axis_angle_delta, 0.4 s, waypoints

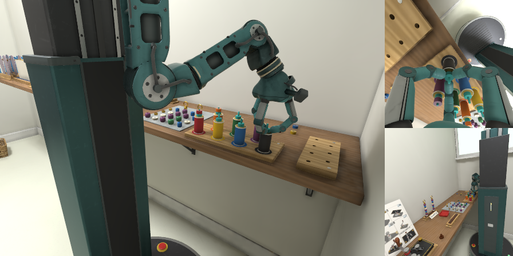R 268 231 69, 0 0 -100, -94 -34 0, 16, tips 0 -16 136, 14 8 137, -14 8 136. Base. Camera 373 -322 278, -49 80 -36, 85 53 3

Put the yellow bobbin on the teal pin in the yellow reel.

position: 0.4 2.1 3.2; gripper: 3.7; thumb: 0.0 -1.1 0.0; index: 0.9 0.5 0.0; middle: -1.0 0.5 0.0
base: 0.0 0.0 0.0
